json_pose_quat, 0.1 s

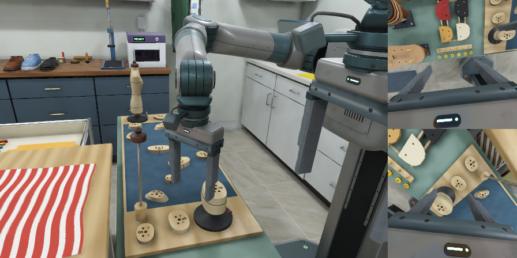R 594 74 132, -1 0 -100, 59 -81 0, 92. L 474 353 297, 0 0 -100, 0 -100 0, 128. Base. Camera 741 579 509, -25 -88 -40, -96 26 3
{"right": {"position": [0.594, 0.074, 0.132], "rotation": [0.000, -0.951, -0.309, 0.004], "gripper": 0.092}, "left": {"position": [0.474, 0.353, 0.297], "rotation": [0.000, -1.000, -0.001, 0.001], "gripper": 0.128}, "base": [0.000, 0.000, 0.000]}

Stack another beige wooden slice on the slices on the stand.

{"right": {"position": [0.614, 0.067, 0.087], "rotation": [0.000, -0.997, -0.083, 0.000]}, "left": {"position": [0.474, 0.352, 0.298]}}
